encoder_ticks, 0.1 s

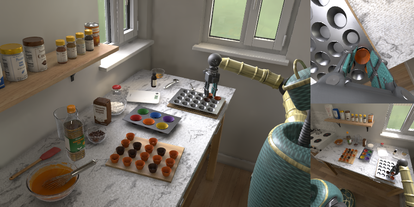R joints 108 73 87 97 97 103 -116, 687 -546 63, 1 0 -100, -64 -77 0, 38. Torso joints 437. Base. Camera 18 1096 913, 49 -73 -48, -82 -57 4
3277,2881,3036,3157,3151,3220,734,38,437,0,0,2048

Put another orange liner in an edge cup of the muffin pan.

3276,2882,3035,3159,3151,3217,735,52,437,0,0,2048
